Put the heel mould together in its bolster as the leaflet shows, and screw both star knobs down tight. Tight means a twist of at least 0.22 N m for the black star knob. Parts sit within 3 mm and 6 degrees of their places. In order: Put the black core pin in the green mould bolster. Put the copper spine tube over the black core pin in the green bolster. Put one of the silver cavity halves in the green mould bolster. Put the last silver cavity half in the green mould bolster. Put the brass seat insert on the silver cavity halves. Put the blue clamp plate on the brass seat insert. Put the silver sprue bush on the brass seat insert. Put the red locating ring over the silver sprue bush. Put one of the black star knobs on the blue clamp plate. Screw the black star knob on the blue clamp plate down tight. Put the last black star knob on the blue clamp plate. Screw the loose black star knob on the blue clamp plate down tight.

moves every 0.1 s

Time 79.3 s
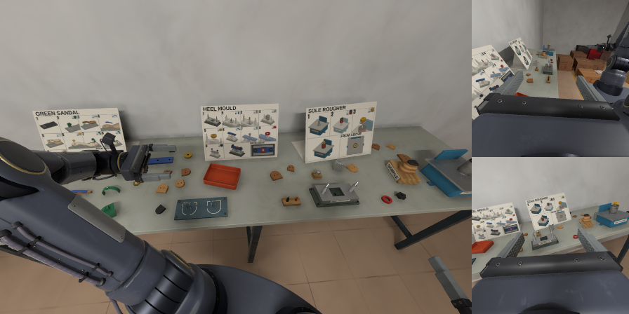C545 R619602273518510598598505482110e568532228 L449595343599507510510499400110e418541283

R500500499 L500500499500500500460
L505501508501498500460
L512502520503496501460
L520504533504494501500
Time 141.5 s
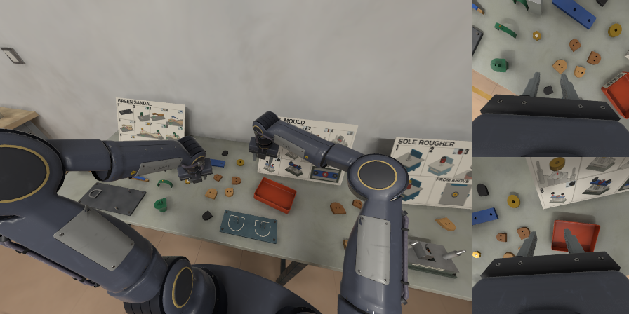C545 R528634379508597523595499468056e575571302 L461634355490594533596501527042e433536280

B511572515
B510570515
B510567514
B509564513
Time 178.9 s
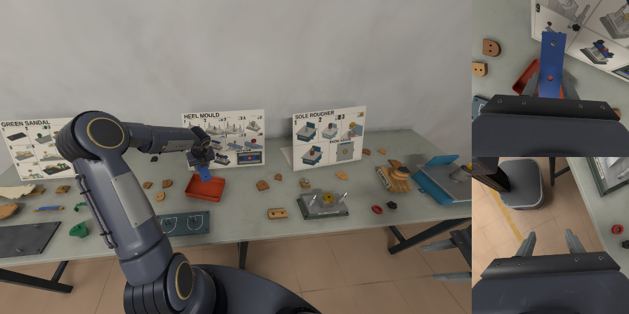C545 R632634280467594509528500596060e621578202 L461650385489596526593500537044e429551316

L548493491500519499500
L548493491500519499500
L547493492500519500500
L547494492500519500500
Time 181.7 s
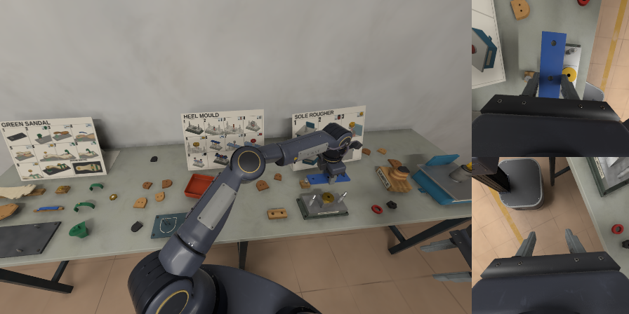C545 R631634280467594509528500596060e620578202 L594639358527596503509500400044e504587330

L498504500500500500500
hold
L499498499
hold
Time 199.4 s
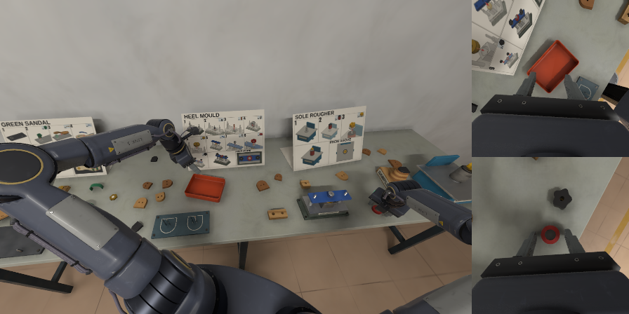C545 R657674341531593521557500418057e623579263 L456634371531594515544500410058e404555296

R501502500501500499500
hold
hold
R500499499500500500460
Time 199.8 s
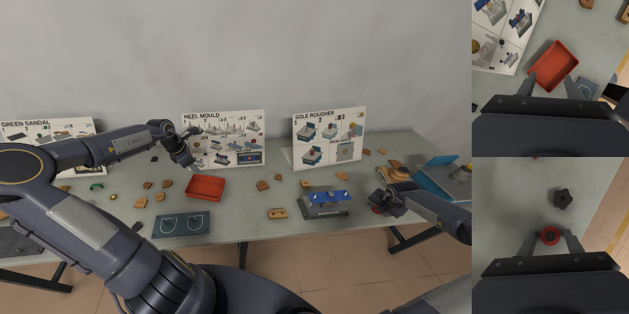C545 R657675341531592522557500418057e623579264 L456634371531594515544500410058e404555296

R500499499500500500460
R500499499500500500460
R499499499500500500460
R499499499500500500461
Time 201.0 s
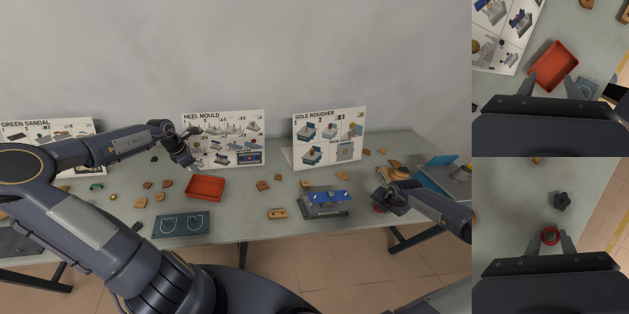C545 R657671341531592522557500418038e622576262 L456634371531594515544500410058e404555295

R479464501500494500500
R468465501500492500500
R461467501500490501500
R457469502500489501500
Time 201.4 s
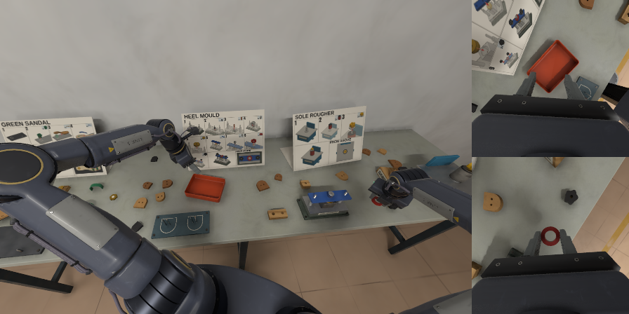C545 R645655342529592525566500425038e617566258 L456634371531594515544500410058e404555296

R457471502500488500500
R456473502500488500500
R455475502500489500500
R454479502500489500500
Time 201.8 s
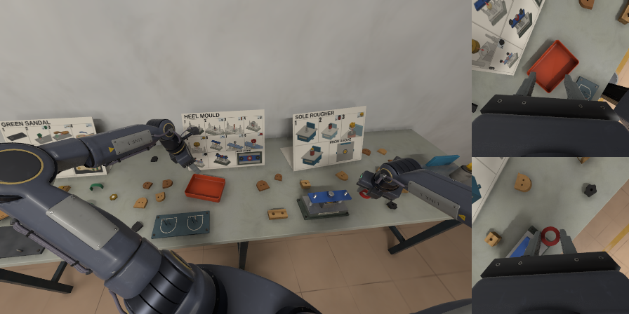C545 R626643344524592530578500438038e611557254 L456634371531594515544500410058e404555296

R452482501499489501500
R450484501499489501500e492493499
R452488502500489500500
R457495502500490500500
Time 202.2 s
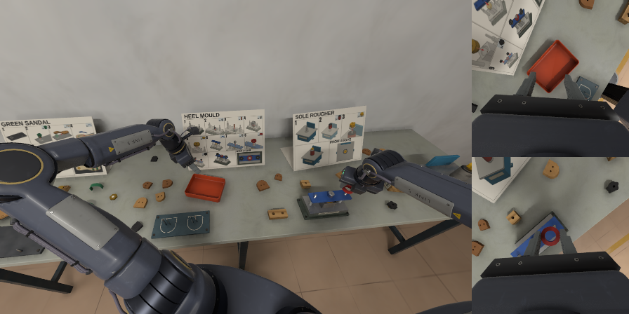C545 R605637345519593533587499451038e607553254 L457634371531594515544500410058e404555296

R465504501500492500500
R480514500
R493519499500498501500
R500513499
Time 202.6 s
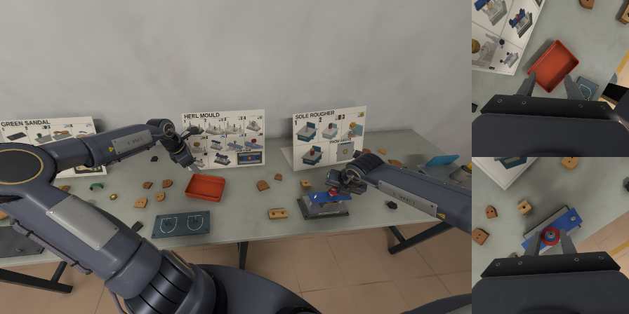C545 R596640345517593534591499458038e607554257 L457634371531594515544500410058e404555296

R501505499
hold
hold
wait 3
R501499499
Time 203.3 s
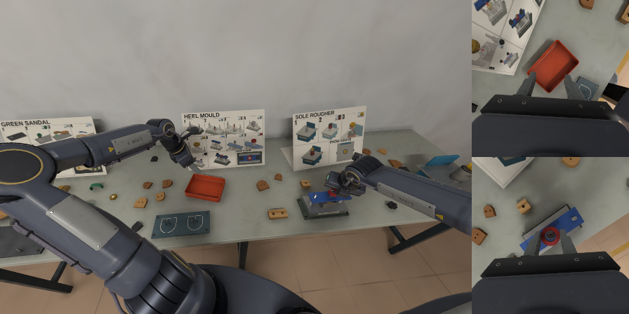C545 R596643345516593534591500458038e607555258 L457634371531594515544500410058e404555296

hold
hold
hold
R500503499501501500500
R500507500
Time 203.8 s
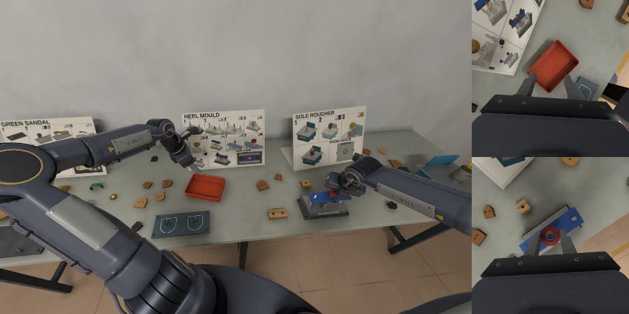C545 R596644345516593534591500458038e607555258 L457634371531594515544500410058e404555296

R500508500
R500507500
R499504499
hold
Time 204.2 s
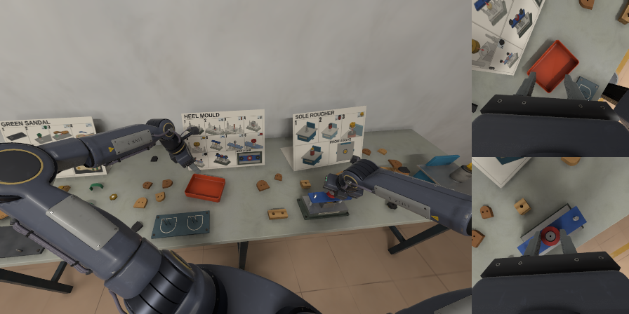C545 R596646346516593534591500458038e608556259 L457634371531594515544500410058e404555296

hold
hold
R501504499
R501508499
R500508499
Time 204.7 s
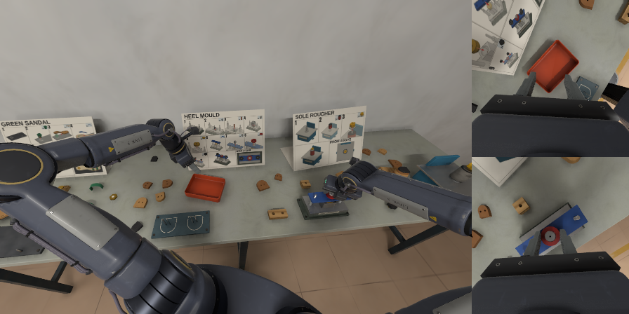C545 R596649346516593534591500457038e608556260 L457634371531594515544500410058e404555296

R500505499
R500502499
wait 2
R500500499500500500514
hold
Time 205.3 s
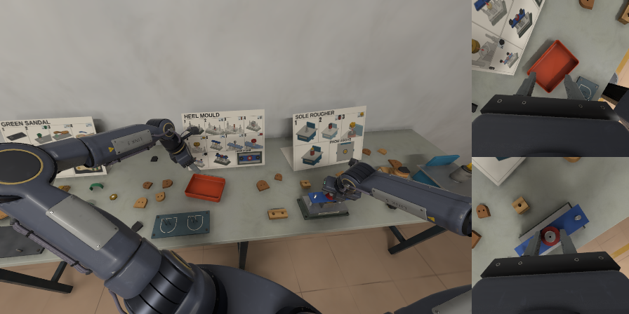C545 R596650346516593534591500458038e608557261 L457634371531594515544500410058e404555296

hold
R500500499
hold
hold
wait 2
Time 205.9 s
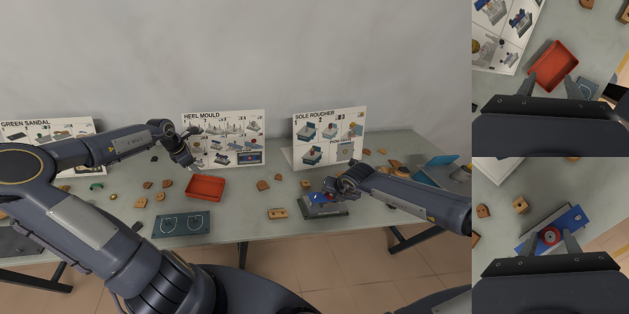C545 R596650346516593534591500458052e608557261 L457634371531594515544500410058e404555296

R500488499
R499479496
R493480484500499500500
R486487471498499501500
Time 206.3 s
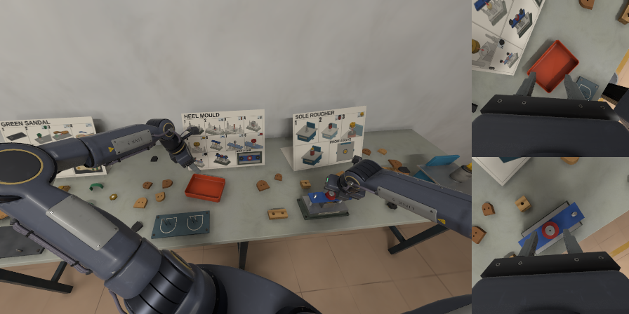C545 R594643341516593534591500458052e606553256 L457634371531594515544500410058e404555295

R481494461497499501500
R479499456497499501500
R478502455497499501500
R480502457497499502500e486486475
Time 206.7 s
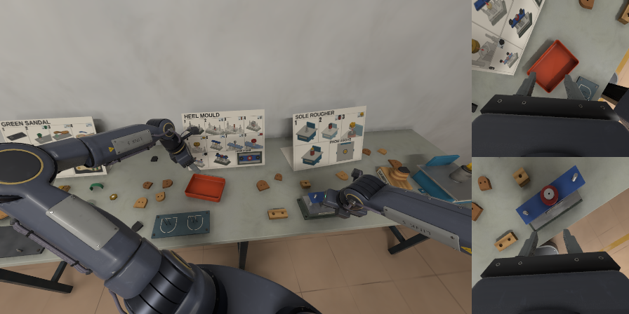C545 R586643326514594531591499459052e600545245 L457634371531594515544500410058e404555296

R483502465
R488501475498500501500
R494501486
hold
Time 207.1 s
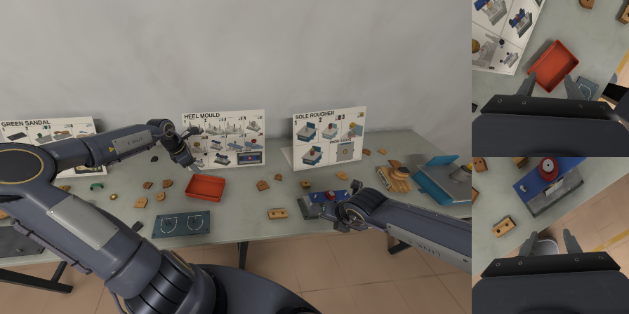C545 R581644315513595529592500460052e595542239 L457634371531594515544500410058e404555296

hold
R500499499
hold
B497493500
B492481500
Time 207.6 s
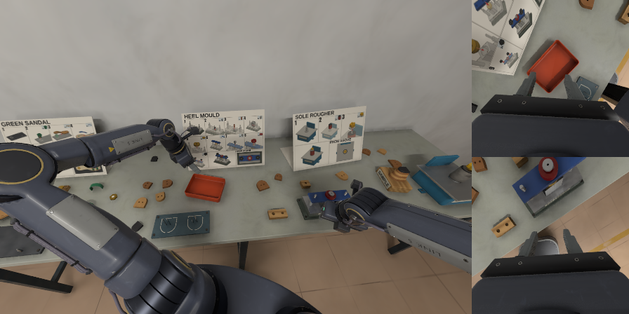C545 R581644315513595528591500460052e596542238 L457634371531594515544500410058e405555295

B487467500
B483456500
B480448500
B478444501
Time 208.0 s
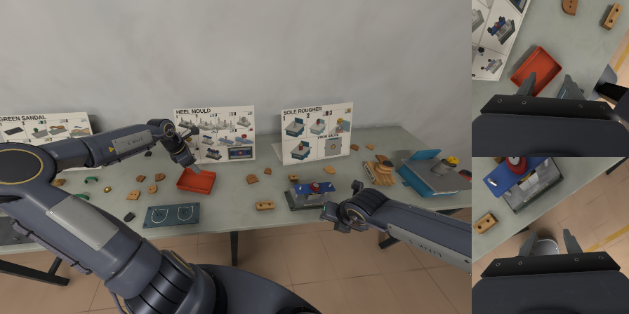C545 R581644315513595528591500460052e598542236 L457634371531594515544500410058e407555293

B479444501
B480446500
B482455500
B486465500
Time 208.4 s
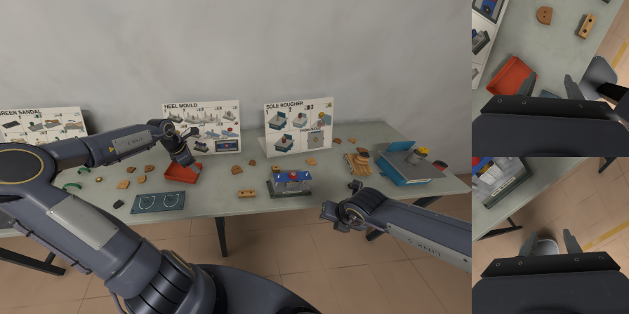C545 R580644315512595528592500460052e594542239 L456634371531594515544500410058e403555296

B491476500
B497489500
B502494502
B507492506
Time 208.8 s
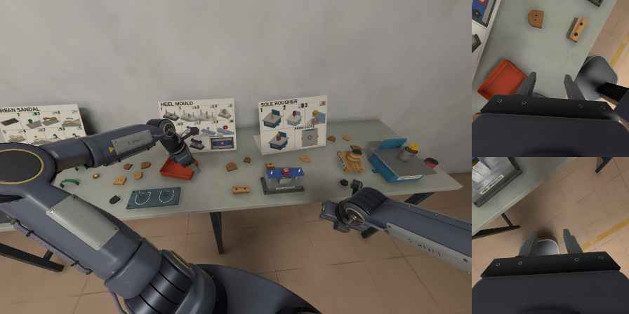C545 R581643315513595529592500460052e595542239 L456634371531594515544500410058e404555296

B513485510
B519478514
B524472517
B529466521
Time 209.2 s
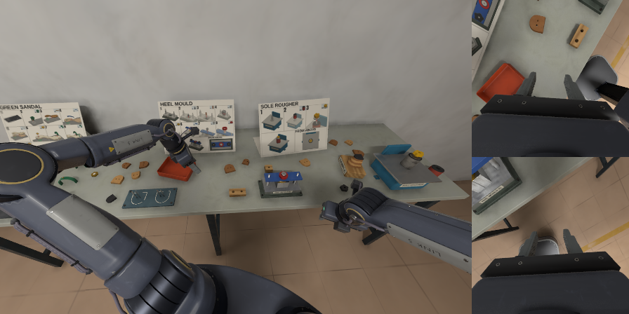C545 R581643315513595528591500460052e596542239 L457634371531594515544500410058e405555296

B532462525
B536458528
B540454530
B543451531
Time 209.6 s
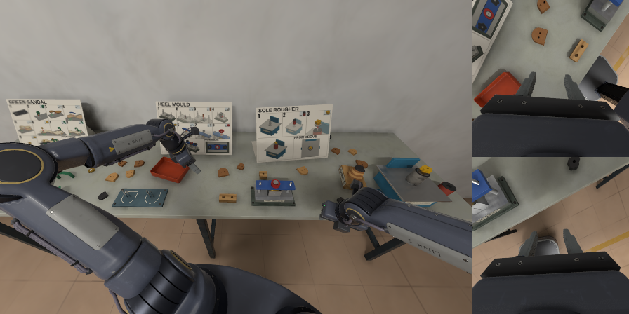C545 R581643315513595528592500460052e595542239 L457634371531594515544500410058e404555296

B545448533
B547447534
B548446535
B548445536
